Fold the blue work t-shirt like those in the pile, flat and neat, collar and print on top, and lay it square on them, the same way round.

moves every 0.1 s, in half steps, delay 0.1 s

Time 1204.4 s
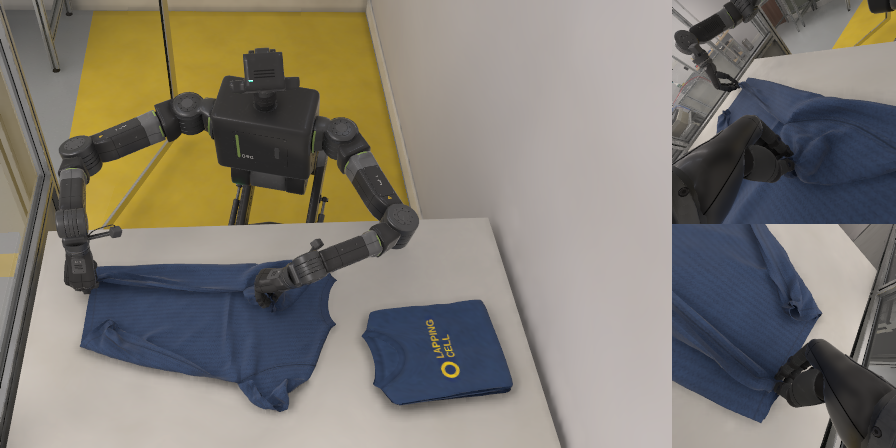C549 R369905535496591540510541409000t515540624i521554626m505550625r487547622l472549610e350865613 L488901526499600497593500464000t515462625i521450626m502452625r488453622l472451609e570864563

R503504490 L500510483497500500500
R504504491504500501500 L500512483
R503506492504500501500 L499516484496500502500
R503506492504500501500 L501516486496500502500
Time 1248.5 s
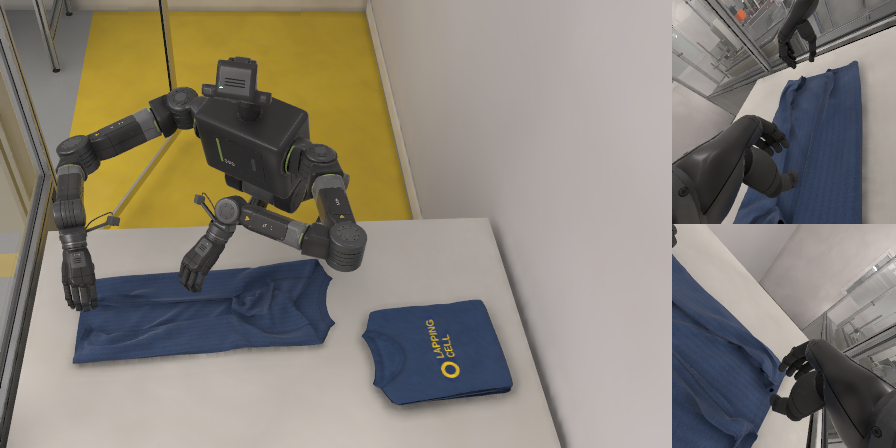C549 R374890511500598478534479408036t515521624i521572625m504573625r487573621l472574610e347868616 L438889531495600494567507574036t515479624i521428625m504428625r487427622l472425609e532844527

R545498486500492500500 B505500483
R541498488498494499500 B505499484
R535498489498494499500 B504499486
R529500491500494500500 B503500488
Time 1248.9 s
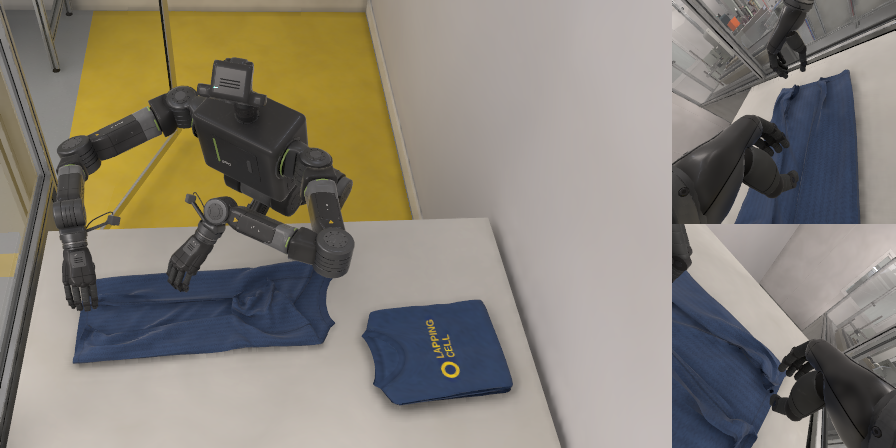C549 R375889511500598478534479408036t515521624i521572625m504573625r487573621l472574610e348868616 L430889531495600494571508570036t515479624i521428625m504428625r487427622l472425609e524844522

R527496493 B503500489
R525496493500496500500 B503500491
R518498496 B502500493
R512498497500498500500 B502500495
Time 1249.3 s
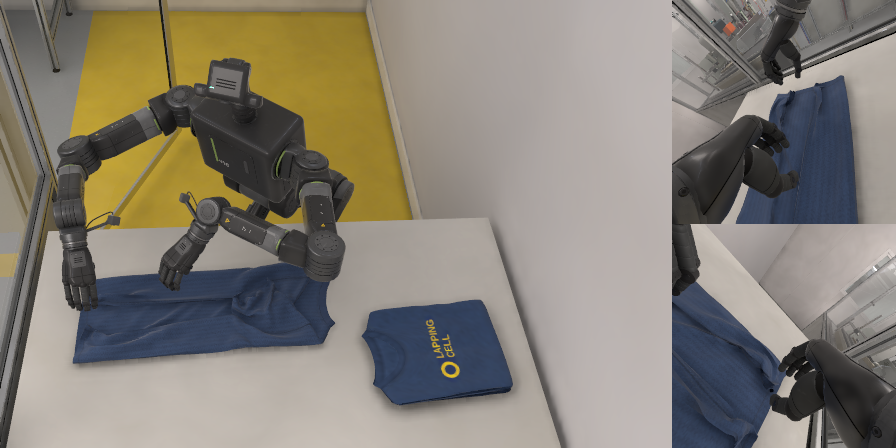C549 R375889511500598478534479408036t515521624i521572625m504573625r487573621l472574610e348868616 L426889532495600495573508568036t515479624i521428625m504428625r487427622l472425609e520844519

R510498500500498500500 B501500497
R504496501
hold
hold
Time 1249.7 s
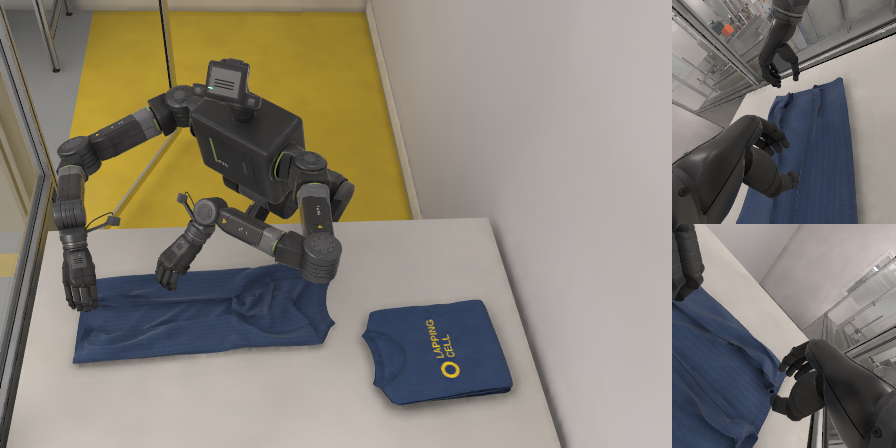C549 R375890511501598478534479408036t515521624i521572625m504573625r487573621l472574610e348868616 L424889532495600495574507567036t515479624i521428625m504428625r487427622l472425609e518844518

hold
Rl500501500 Li500499500m500501500r500501500
R500498507499498502500t500502500r500498500l500499500 L497498498t500499500i500500501r500502500l500502500
R499498512500496503500t501507499i500497499m500499500 L491498491500502500500t501493499i500503499m500502499
R494498518499492504500t500501500i500499500m500501500 L486498485t500499500i500501500m500501500
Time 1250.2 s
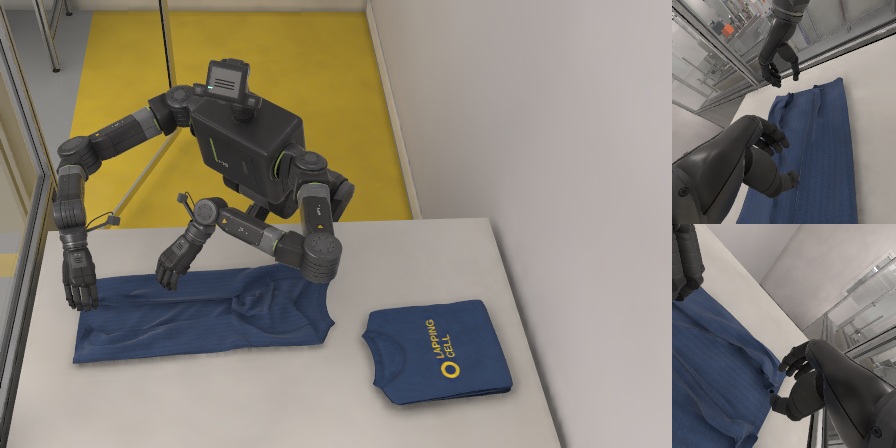C549 R375889511500598478534479408036t515522624i521572625m504573625r487573621l472575610e348868616 L424889531495600495574507567036t515479624i521427625m504428625r487428622l472425609e518844518

R491498523499488504500t500505499i500497500m500499500 L480498480499504502500t500493499i500504499m500503499
R489498529500486507500t500498501i500500501 L474498474499504502500t499502501i500499501m500500501
R489498532499484509500t500502500i500499500m500499500 L469498468499506502500t500497500i500501500m500501500
R487500535499482512500t500497501i500501500m500499501 L464498461499506502500t500503501i500499501m500499501
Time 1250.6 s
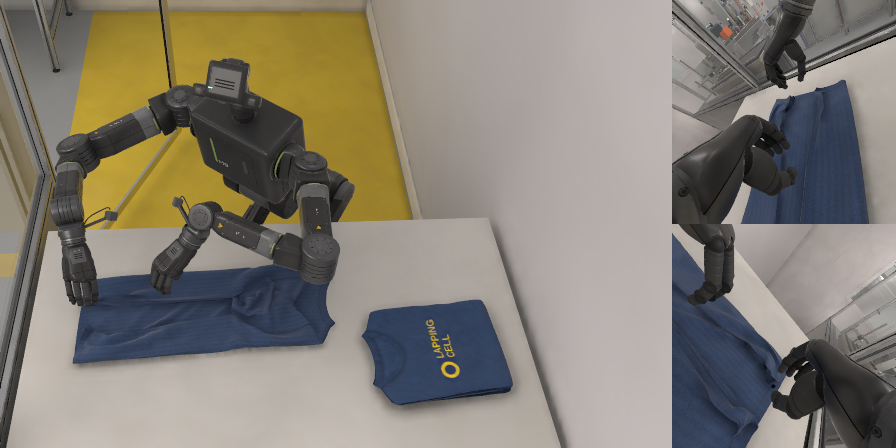C549 R373890515499597478541480411030t515526624i521570625m504572625r487571621l472574610e346869619 L420890527494600495576508565028t515474623i521431625m504430625r487429622l473427609e516845518

R486502537500478510500 L459500458499508502500m500499500
R486502537500478510500m500499500 L454500457499508502500i500499500e471500499
R487502535499478512500t500499500 L453500456498506503500
R488502533499478512500 L453500456498506503500
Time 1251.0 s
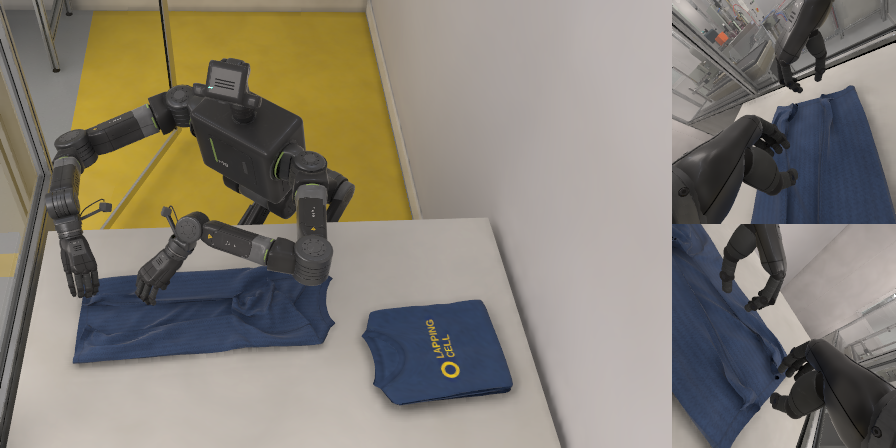C549 R370890522495597477555483418032t515523625i521571625m504571626r487571621l472574610e344869624 L412890519494600495579508561032t515477624i521430626m504429625r487429622l473427609e512846518

R489504532499478512500 L453502456499506502500
R487504528499478512500 L451500455499508502500
R488506526499478512500 L450502456499508502500
R488506523502478511500 L446504456499508502500
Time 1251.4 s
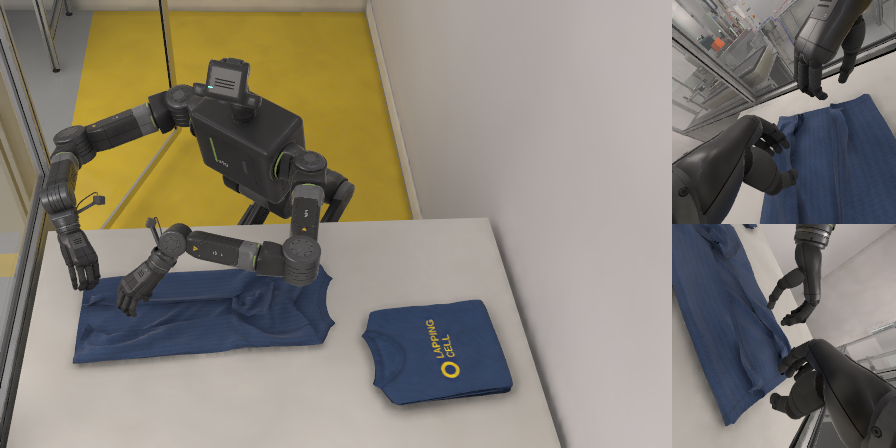C549 R367891528490596474568487428033t515523625i521571625m504571625r487571621l472574610e342870628 L402890510492600494582509557033t515477624i521429625m504429625r487429622l473427609e505847518

R490506520502478511500 L441506452499510502500e442506505
R492506519499480512500 L433508449499510502500
R491508516497482510500 L430510447500510500500
R489514515497484508500 L429514448500510500500
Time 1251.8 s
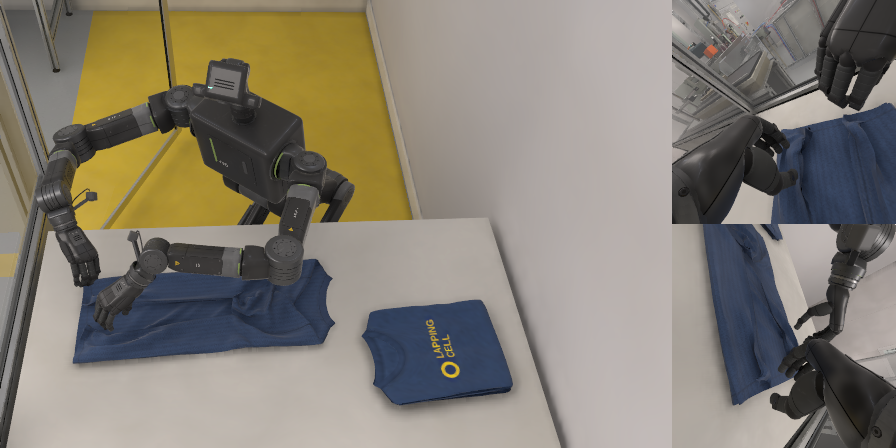C549 R365893531487595473579493439033t515523625i521571625m504571625r487571621l472574610e341870630 L390892500492600495585510552033t515477624i521429625m504429625r487429622l473427609e494849519

R491520513497486508500 L430518450500510500500
R492526511497488508500 L437520457499510502500
R493528510496490505500 L447522464499510502500
R496528509496490505500 L463522473499508502500
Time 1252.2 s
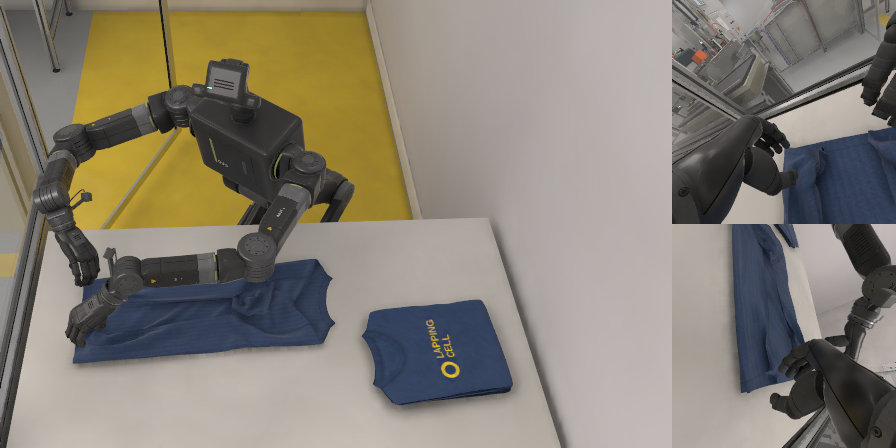C549 R363897534484594469585497447033t515523625i521571625m504571625r487571621l472574610e340872633 L376896490492600496589508545033t515477624i521429625m504429625r487429622l473427609e477853523

R498526506496492505500 L473522483498506499500
R500522503e500504503 L485520489498504499500
R500522503 L491522496
R500518503 L497522498500500500500
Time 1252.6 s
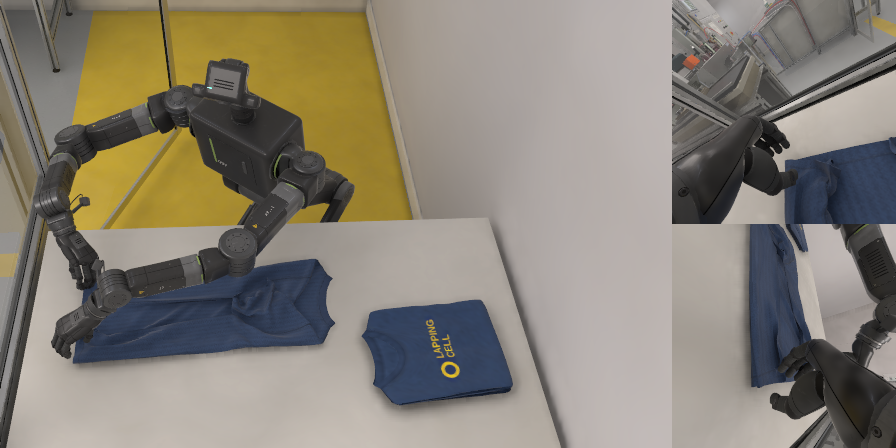C549 R362903535484593466588498452033t515523625i521571625m504571625r487571621l472574610e340875635 L369901486493600497591508541033t515477624i521429625m504429625r487429622l473427609e466857529

R503516502 L498522499
R502512501 L500520497
R503510500 L500516500500500500500
R503508500 L502510501
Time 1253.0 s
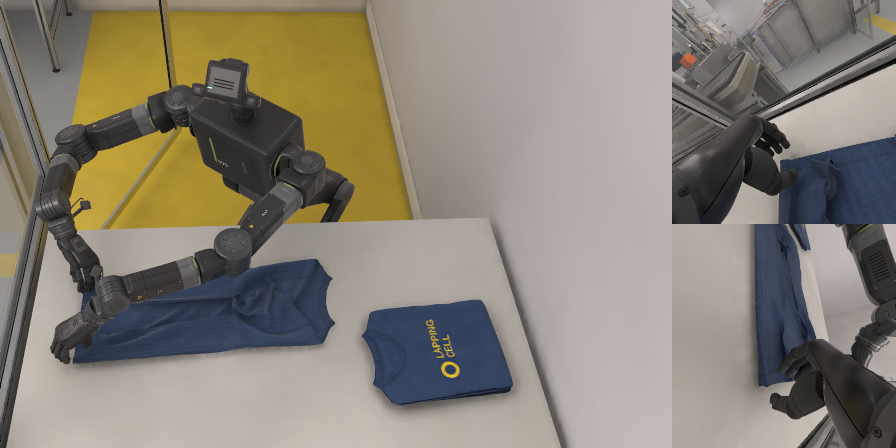C549 R361906535484593466587498452033t515523625i521571625m504571625r487571621l472574610e340876636 L368906485493600497591508541033t515477624i521429625m504429625r487429622l473427609e464859531

R504504501 L503508502
R502502501
hold
R502498501
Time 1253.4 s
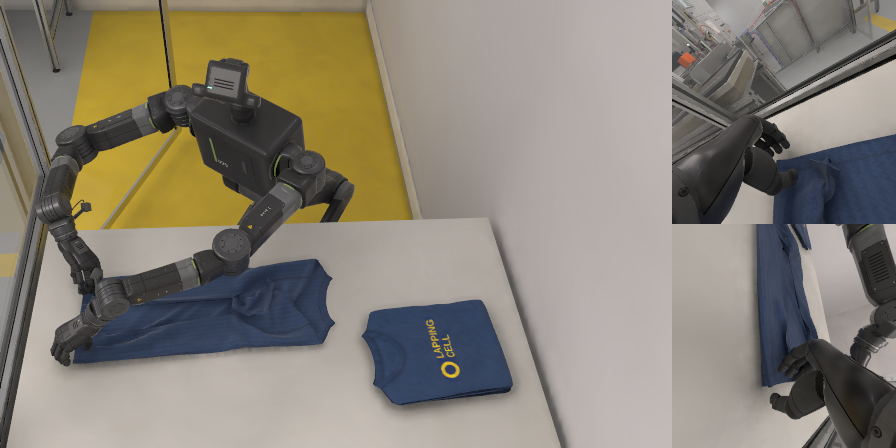C549 R361908535484593466587498452033t515523625i521571625m504571625r487571621l472574610e341877636 L368908485493600497591507541033t515477624i521429625m504429625r487429622l473427609e463860531

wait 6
R503498500 L505498504
R503500500 L505500504
R501504498 L504504501
R501506498 L502506501
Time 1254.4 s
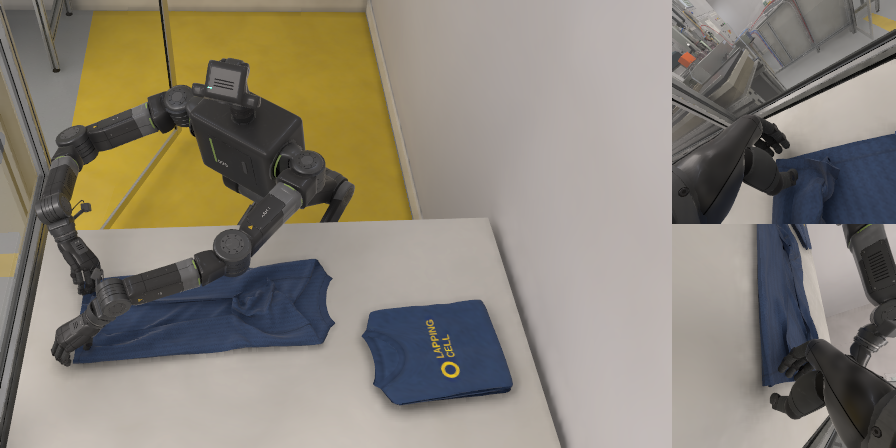C549 R361908535484593466587498451033t515523625i521571625m504571625r487571621l472574610e341877636 L368908485493600497591508541033t515477624i521429625m504429625r487429622l473427609e463860531

R501504498 L502506501
R501504498 L503504502
R501504498 L504504501
R501506498 L503504502
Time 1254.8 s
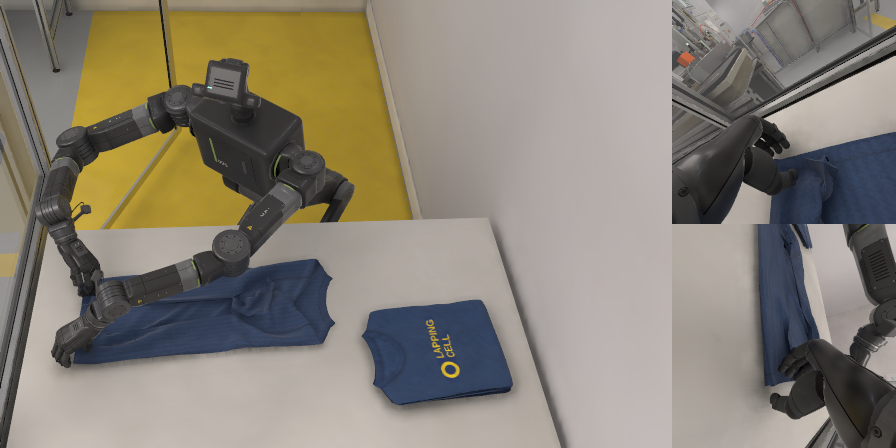C549 R361910534484593466587498451033t515523625i521571625m504571625r487571621l472574610e341877635 L368910485493600497591508541033t515477624i521429625m504429625r487429622l473427609e463861531

R501504498 L503504502
R500506497 L503506502
hold
R500504500502500501500 L503506500501500498500
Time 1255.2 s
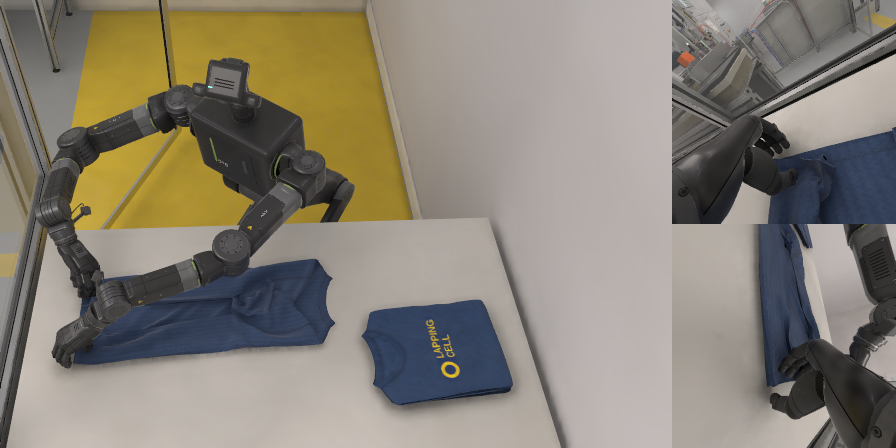C549 R361911534484593466587498452032t515523625i521570625m504571625r487571621l472574610e341878635 L368910485493600497591508541032t515476624i521429625m504429625r487429622l473427609e463862532

R500506500
Lt500502500
Ri500501501
hold
Lt500502501
Ri500502500
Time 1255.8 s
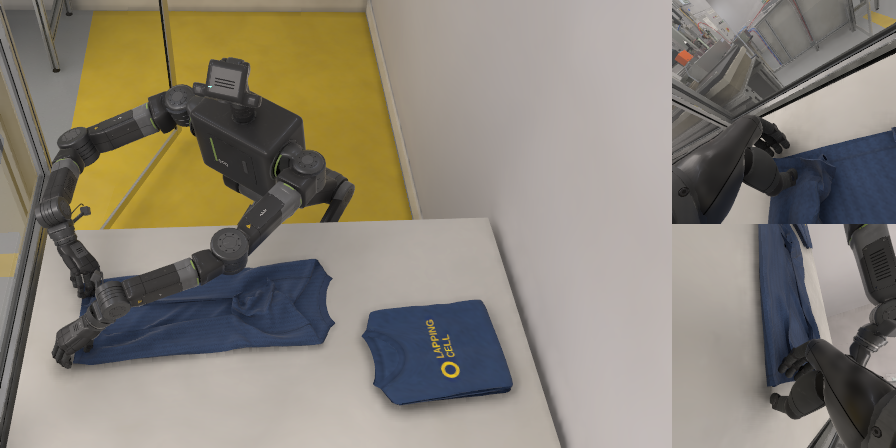C549 R361911534484593466588497452032t515523625i521570625m504571625r487571621l472574610e341878635 L368911485494600497591507541032t515476624i521429625m504429625r487429622l473427609e461862533

hold
Rt500503500i500497500m500498500r500498500l500498500 Lt500499500i500503500m500503500r500504500l500502500
Rt500506500m500495500r500496500l500496500 Lt500496500i500505500m500505500r500506500l500505500
Ri500496500l500496500 Li500505500m500505500r500506500
Rt500505500i501495500m500495500r500496500l500495500 Lt500496500i500505500m500505500r500506500l500505500
Rt500505500i501495500m500495500r500496500l500494500 Lt500496500i500505500m500505500r500506500l500506500
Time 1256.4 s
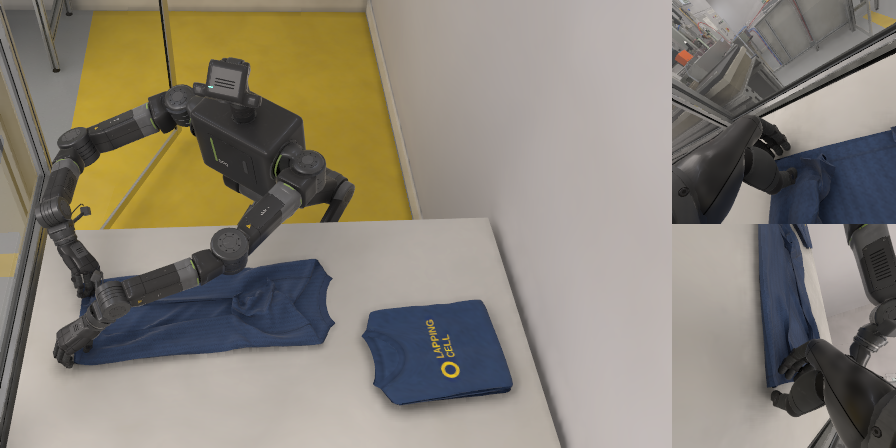C549 R361911534484593466588497452025t515528625i520568625m504567625r487568621l472570610e341878634 L368911485494600497591506541026t515474624i521434625m504433625r487434622l473431609e461862533

Ri501495500m500495500r500496500l500494499 Lt500496500i500505500m500505500r500506500
Rt500505500i500494500m500495500r500496500l500494499 Lt500496500i500505500m500505500r500506500l500506500
Rt500505500i500494500m500495500r500496500l500494500 Lt500495500i500505500m500505500r500506500l500506500
Rt500505500i500494500m500495500r500496500 Lt500495500i500506500m500505500r500506500l500506500
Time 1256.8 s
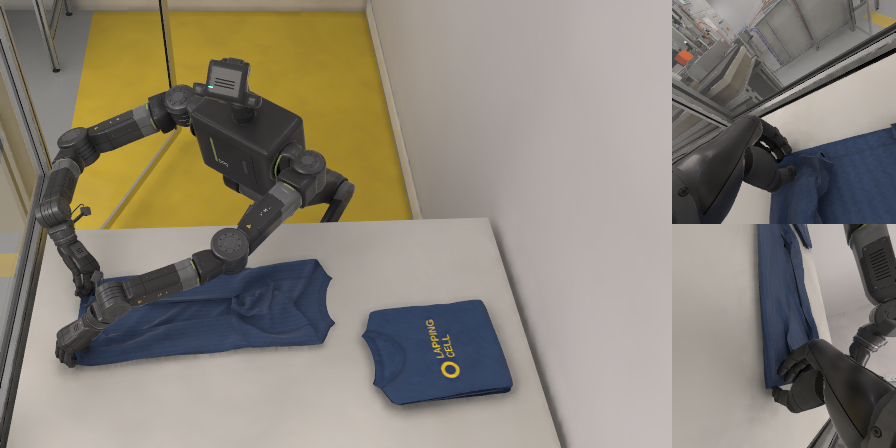C549 R361910533484593466588497452014t515533625i521564626m504561625r488563621l472563609e341878634 L368911485494600497591506541016t515471624i521440626m504440625r487442622l473437610e461862532

Rt500505500i500493500m500495500r500496500l501495500 Lt500495500i500506500m500505500r500506499l500506500
Rt500505500i500493499m500495500r500496500l501494500 Lt500495500i500506500m500505500r500506499l500506500
Rt500505500i500498499m500495500r500496500l500495500 Lt500494500i500506500m500506500r500506500l500506500
Rt500506500m500495500r500496500l500495500 Lt500494500i500506499m500506500l500506500
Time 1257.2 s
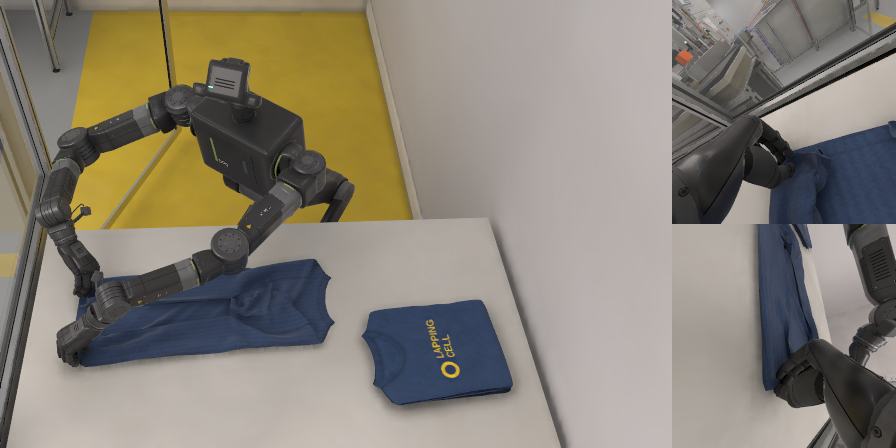C549 R361910533484593466588497452002t515539625i521558626m504554625r487558621l472556609e341878634 L368911485494600497591507541005t515466625i521446626m504446626r487449621l472445610e461862532

Rt500506500m500495500r500496500l500495500 L502506501t501494500i500506499m500506500
Rt500506500m500495500r500496500 L502506501t501492498i499506498m500503499
Rt501512495i500493498m500496498r500494500l500499500 Lt503478492i498513495m501507496
Rt503527488i500484495m501492495r500494500l500499500 L502506501t504466484i497519491m501510494
